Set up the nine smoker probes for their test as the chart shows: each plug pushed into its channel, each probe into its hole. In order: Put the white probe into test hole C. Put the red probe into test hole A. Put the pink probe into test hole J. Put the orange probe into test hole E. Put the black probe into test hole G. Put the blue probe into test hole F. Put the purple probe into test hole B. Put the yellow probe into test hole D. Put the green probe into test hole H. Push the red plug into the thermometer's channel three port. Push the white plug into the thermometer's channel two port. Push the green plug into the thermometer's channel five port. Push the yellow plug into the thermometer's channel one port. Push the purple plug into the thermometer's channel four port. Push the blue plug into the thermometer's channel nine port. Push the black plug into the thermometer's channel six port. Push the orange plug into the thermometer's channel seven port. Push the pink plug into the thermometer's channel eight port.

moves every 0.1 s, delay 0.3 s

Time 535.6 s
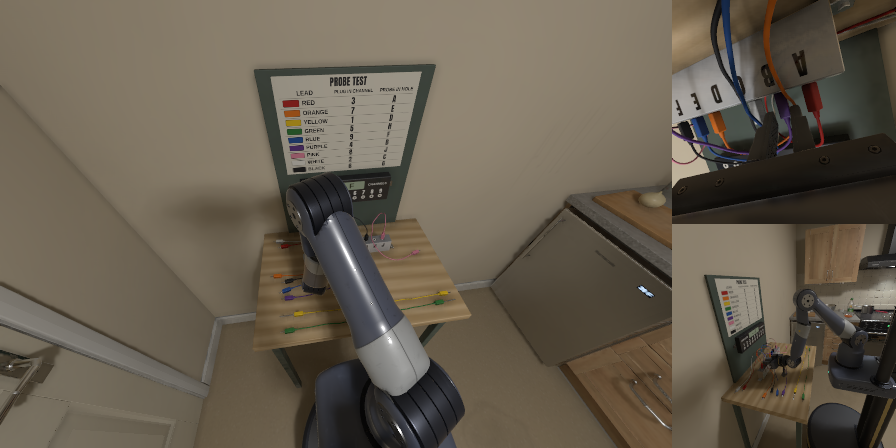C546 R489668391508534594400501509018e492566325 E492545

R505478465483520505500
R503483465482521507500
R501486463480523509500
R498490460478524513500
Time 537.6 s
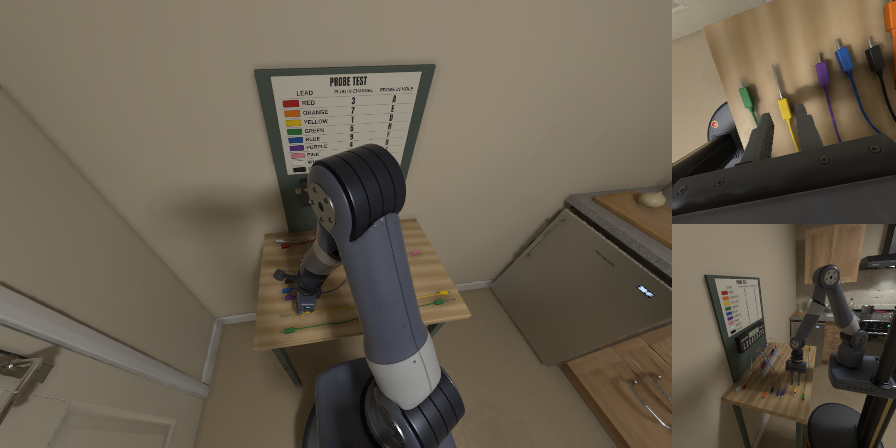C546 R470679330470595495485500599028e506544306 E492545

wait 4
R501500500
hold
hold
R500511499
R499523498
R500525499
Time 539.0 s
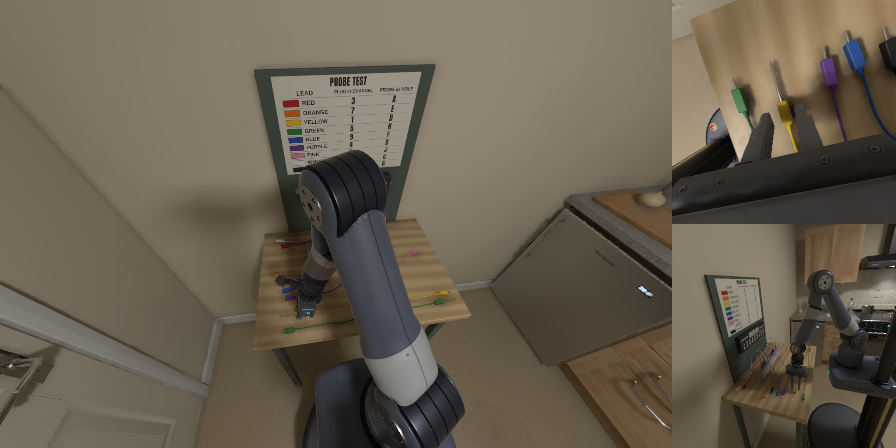C546 R469687329470595495486500599028e501549312 E492545

hold
hold
R500501500
hold
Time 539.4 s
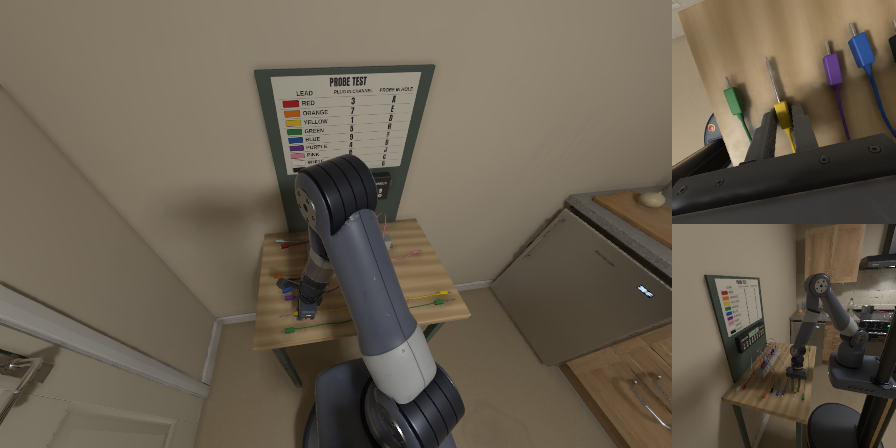C546 R469690330470595495486500599017e499552314 E492545

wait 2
R501488501500499499500
R502476503499497497500
R506468508499493493500
R510466513499488489500
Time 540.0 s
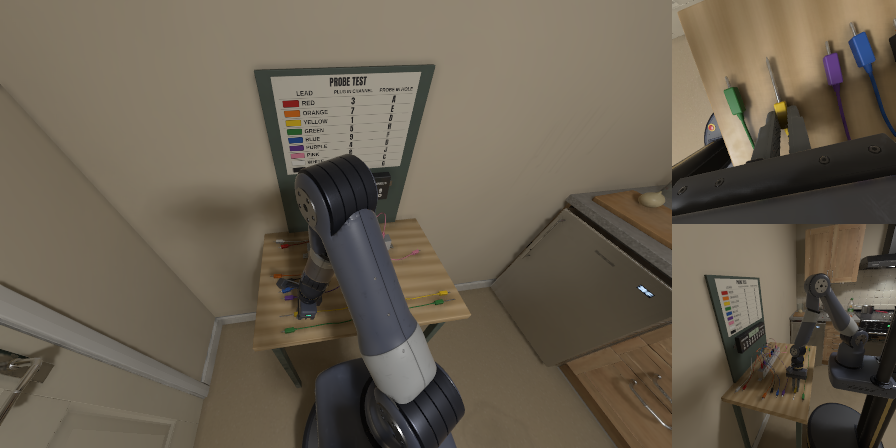C546 R469690330470595495486500599012e500552314 E492545

R516462521500484483500
R521459529501480477500
R524458535505479473500
R524461536508479472500
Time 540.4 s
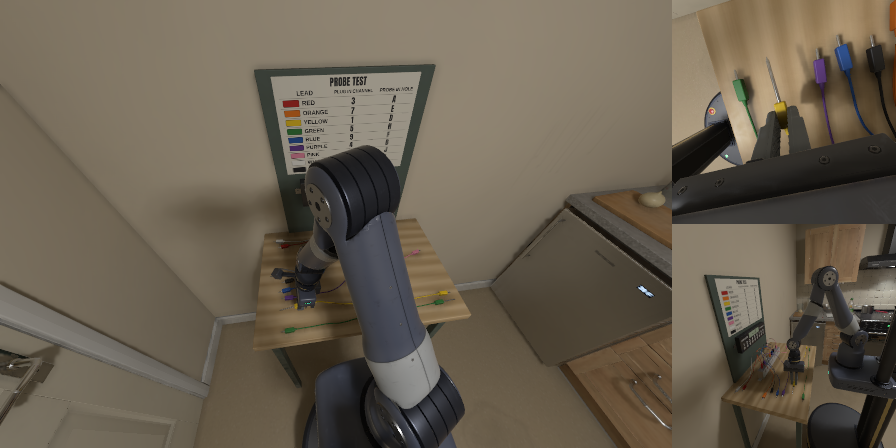C546 R471679332477597492478503597012e505544306 E492545

R523463536511479473500
R522465537514479475500
R522468536517479477500
R522470537520479479500
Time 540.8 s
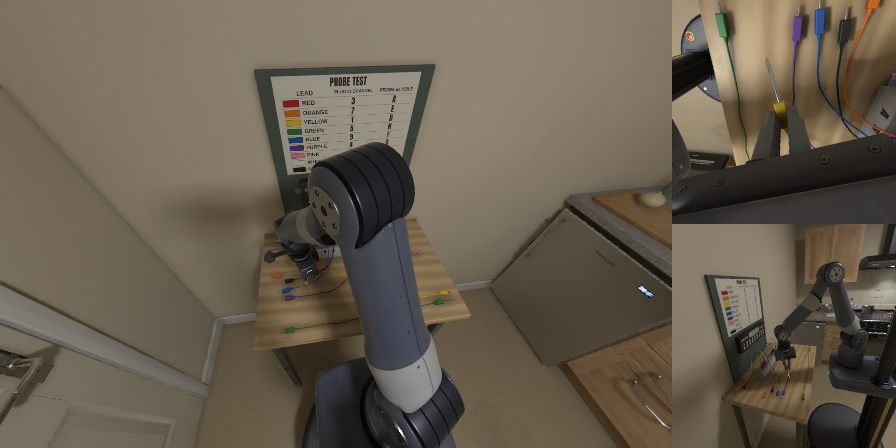C546 R480660347518598497450512586012e506541301 E492545

R522474537522478481500
R521478537522477484500
R520483537523476488500
R518489535522477492500
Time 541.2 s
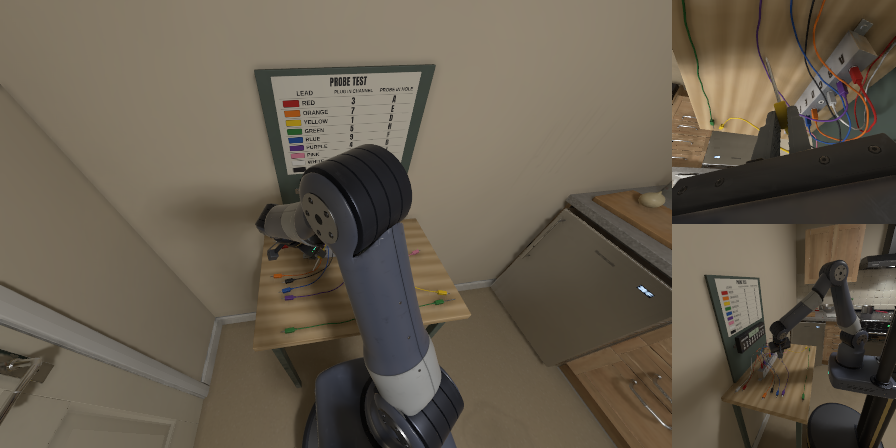C546 R489646363546584530430514570012e505540298 E492545

R516496531519478495500
R513502527516480497500
R511508523514482498500
R511513521512483499500
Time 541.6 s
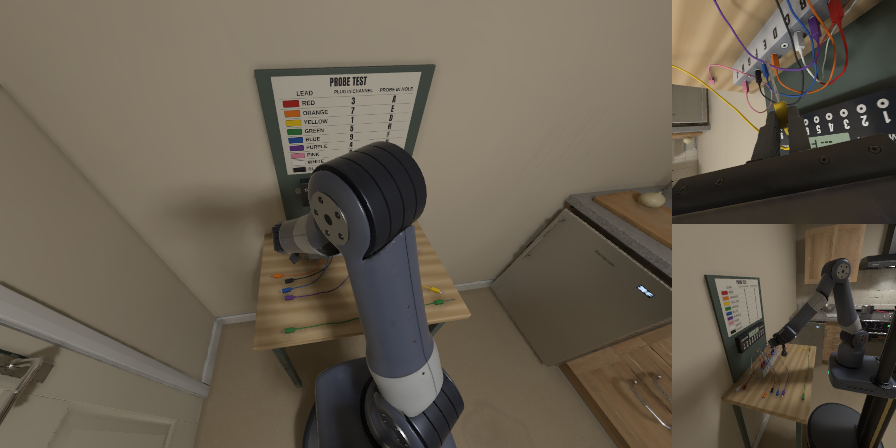C546 R497639378544562565414509549012e508539297 E492545

R510522519510484500500
R509531518509485501500
R505534512506489501500
R503532505503494501500
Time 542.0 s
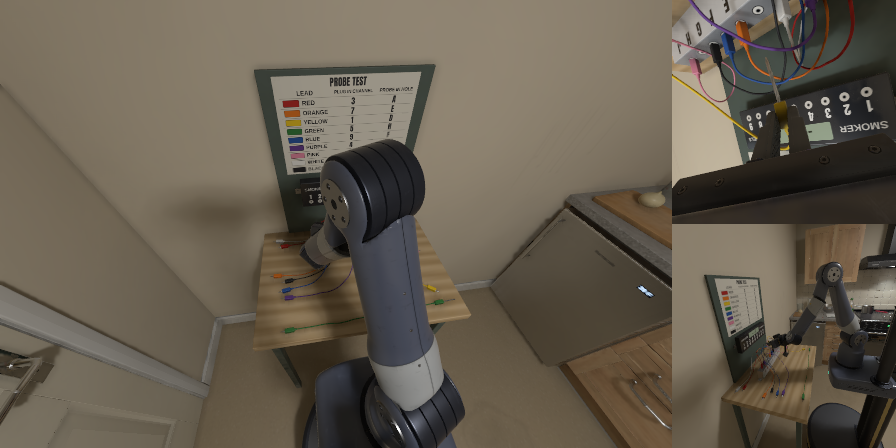C546 R502642391522541589403504522012e510542305 E492545

R501520500
R501507499
hold
hold
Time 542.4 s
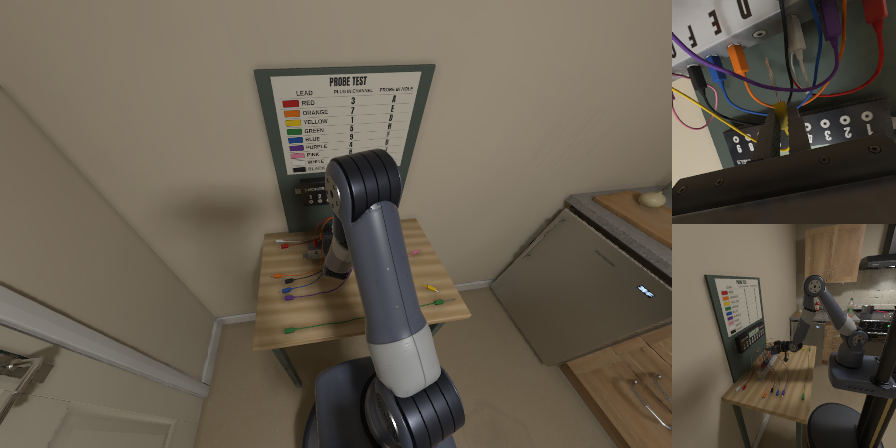C546 R505654396507533594400501507012e509554322 E492545

hold
R502501500
R502503500
R502507500501500501500
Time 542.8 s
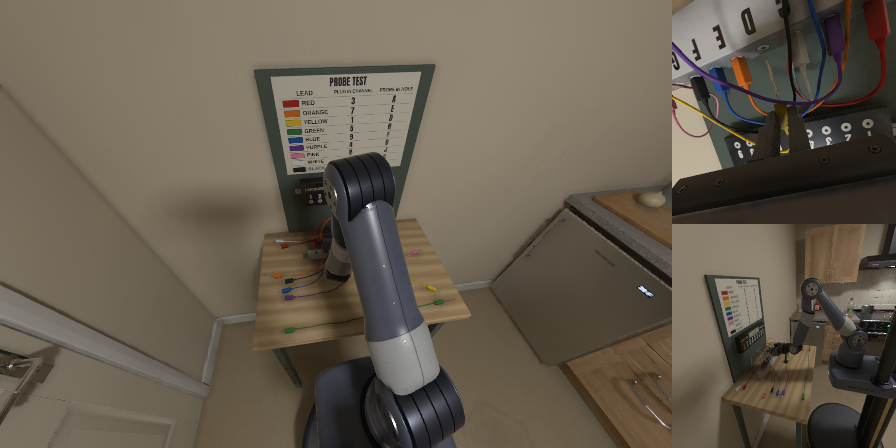C546 R505657396506532594400501506012e508555324 E492545

R501509499
R501506499500500500500
hold
hold
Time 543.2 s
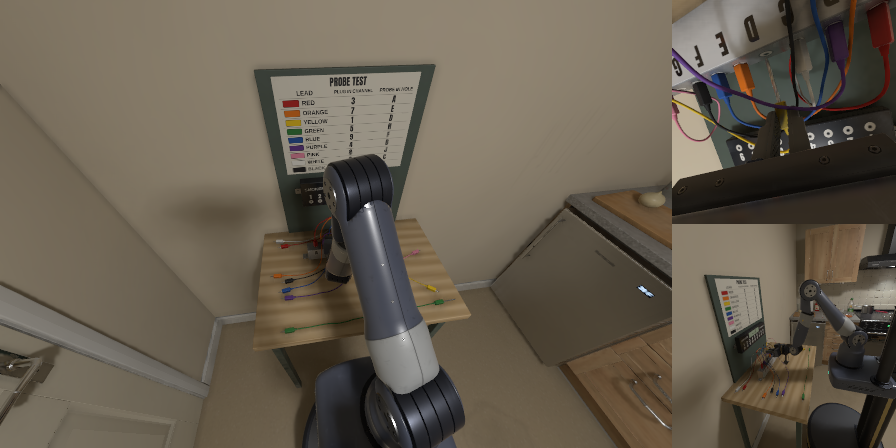C546 R505659396506532595400500506012e508557325 E492545

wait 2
R501509499
R501519499
R501523500
R502522499
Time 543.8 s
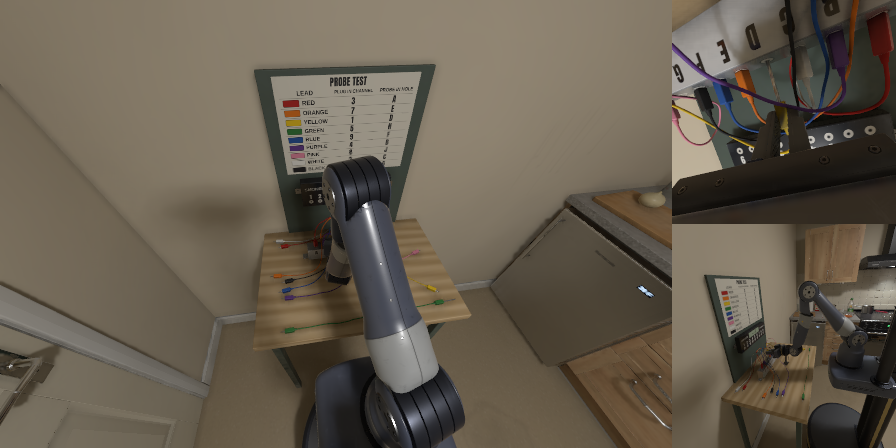C546 R505661396506532595400500506012e508558326 E492545

R502520499
R502519500
R502513500
R502509499
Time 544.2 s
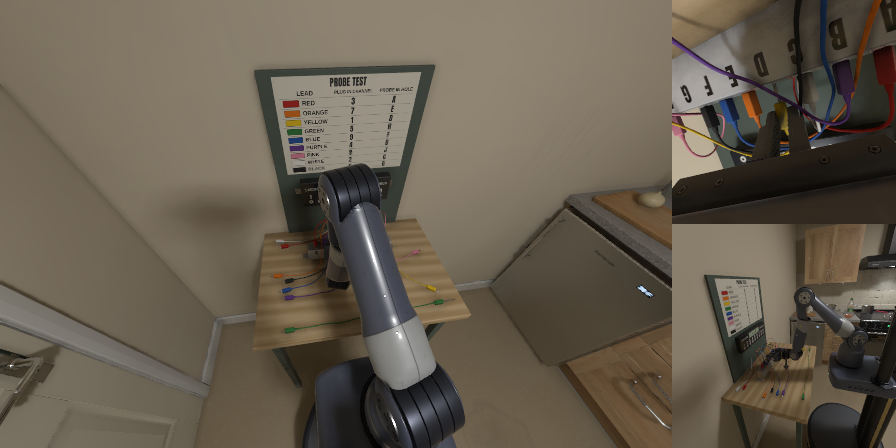C546 R505668396506530595400500506012e505566333 E492545

hold
hold
R502503500
R502500500
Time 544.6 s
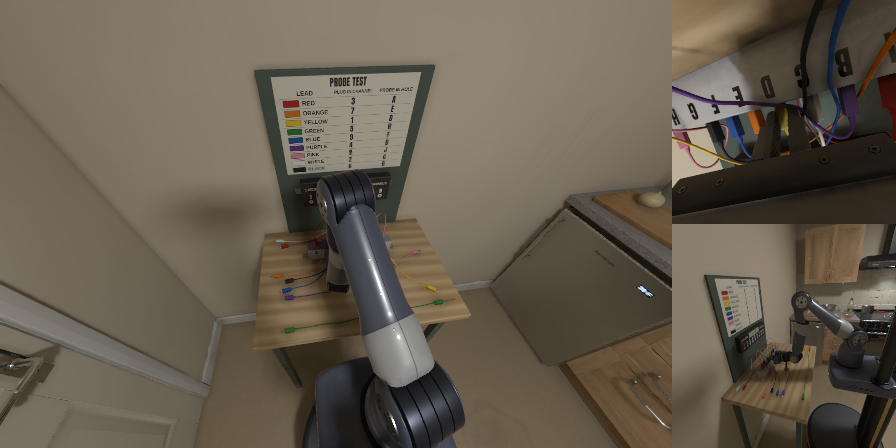C546 R505672396506531595400500506012e504569335 E492545

R502499500
hold
hold
R502499499500500500510
